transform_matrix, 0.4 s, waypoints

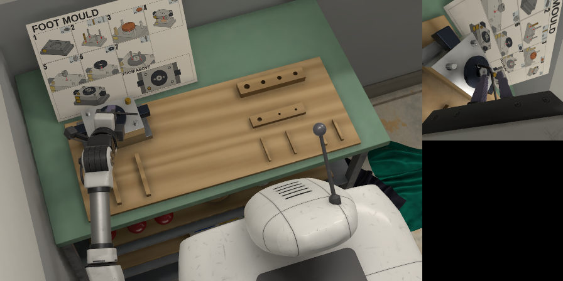R 765 245 138, 82 -28 -50, 48 -15 87, 22. Base. Camera -196 278 1684, 46 -15 -88, -30 -95 1
matrix: 0.318 0.478 0.819 0.765 0.948 -0.153 -0.280 0.245 -0.009 0.865 -0.502 0.138; gripper: 0.022
base: 0.000 0.000 0.000

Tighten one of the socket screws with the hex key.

matrix: 0.318 0.479 0.818 0.760 0.948 -0.153 -0.279 0.246 -0.009 0.864 -0.503 0.142
